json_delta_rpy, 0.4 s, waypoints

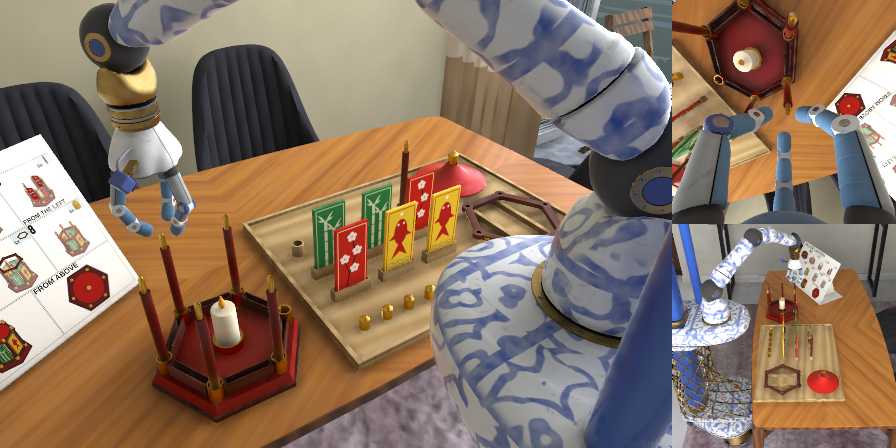R 487 383 958, 0 -1 -100, 87 50 -1, 30, tips 0 -23 146, 20 12 146, -20 12 146. Base. Camera -162 483 1366, 71 -42 -57, -52 -86 -1

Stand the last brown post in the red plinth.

{"arm": {"position": {"x": 12.5, "y": -77.2, "z": 31.6}, "rotation": {"roll": 0.1, "pitch": -0.1, "yaw": 0.0}, "grip": 0.22, "thumb": {"thumb_x": 0.0, "thumb_y": -0.5, "thumb_z": 0.1}, "index": {"index_x": -0.5, "index_y": -0.7, "index_z": -0.2}, "middle": {"middle_x": -1.0, "middle_y": 0.0, "middle_z": 0.0}}, "base": {"forward": 0.0, "left": -0.1, "turn_left": 0.0}}
